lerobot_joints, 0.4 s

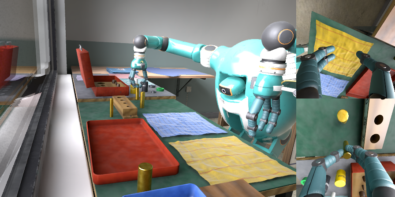R joints 91 93 -58 109 99 -90 48, 473 -352 106, 1 0 -100, 99 -12 1, 7, tips 0 -13 145, 12 7 145, -12 16 148. L joints 100 99 -66 104 -76 91 42, 471 402 141, 1 0 -100, 98 20 1, 53, tips 0 36 145, 12 -34 146, -12 -34 146. Torso joints 388. Base. Camera 997 754 349, -46 -85 -25, -89 46 6
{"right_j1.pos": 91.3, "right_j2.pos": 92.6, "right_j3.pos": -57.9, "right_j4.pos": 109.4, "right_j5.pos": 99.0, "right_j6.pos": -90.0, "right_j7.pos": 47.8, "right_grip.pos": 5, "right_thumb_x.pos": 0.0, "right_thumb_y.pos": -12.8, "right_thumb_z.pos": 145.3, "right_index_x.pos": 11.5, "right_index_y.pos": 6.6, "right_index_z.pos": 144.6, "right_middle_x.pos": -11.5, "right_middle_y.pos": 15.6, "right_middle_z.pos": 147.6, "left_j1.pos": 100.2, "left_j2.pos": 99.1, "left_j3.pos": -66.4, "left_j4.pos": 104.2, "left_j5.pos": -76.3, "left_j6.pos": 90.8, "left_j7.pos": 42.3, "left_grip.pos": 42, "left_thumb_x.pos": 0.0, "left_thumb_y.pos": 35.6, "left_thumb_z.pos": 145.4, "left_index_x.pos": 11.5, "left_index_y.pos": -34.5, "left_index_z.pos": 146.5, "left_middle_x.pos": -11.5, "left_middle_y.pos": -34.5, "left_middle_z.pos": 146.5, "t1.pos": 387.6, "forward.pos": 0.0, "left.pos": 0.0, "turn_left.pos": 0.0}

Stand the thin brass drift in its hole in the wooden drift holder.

{"right_j1.pos": 101.7, "right_j2.pos": 80.8, "right_j3.pos": -59.3, "right_j4.pos": 99.2, "right_j5.pos": 98.4, "right_j6.pos": -98.5, "right_j7.pos": 50.9, "right_grip.pos": 0, "right_thumb_x.pos": 0.0, "right_thumb_y.pos": 0.7, "right_thumb_z.pos": 139.2, "right_index_x.pos": 11.5, "right_index_y.pos": 4.0, "right_index_z.pos": 144.1, "right_middle_x.pos": -11.5, "right_middle_y.pos": -1.7, "right_middle_z.pos": 140.6, "left_j1.pos": 100.3, "left_j2.pos": 99.2, "left_j3.pos": -66.3, "left_j4.pos": 104.3, "left_j5.pos": -76.3, "left_j6.pos": 90.9, "left_j7.pos": 42.3, "left_grip.pos": 42, "left_thumb_x.pos": 0.0, "left_thumb_y.pos": 35.9, "left_thumb_z.pos": 145.4, "left_index_x.pos": 11.5, "left_index_y.pos": -34.8, "left_index_z.pos": 146.5, "left_middle_x.pos": -11.5, "left_middle_y.pos": -34.8, "left_middle_z.pos": 146.5, "t1.pos": 386.9, "forward.pos": 0.0, "left.pos": 0.0, "turn_left.pos": 0.0}
